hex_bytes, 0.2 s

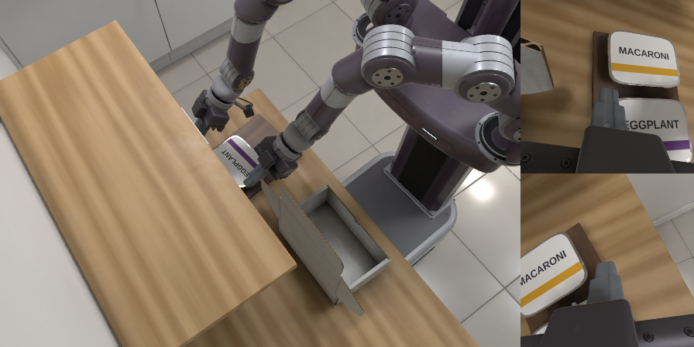R -226 1094 642, -56 77 -31, -35 13 93, 0. L -80 1094 513, -66 69 -30, -53 -15 83, 0. Base. Camera 1194, -5 90 44, 100 5 0

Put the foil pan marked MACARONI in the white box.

83477791C975831609FFF8B97BE98D8DD7DE784FFF800800800
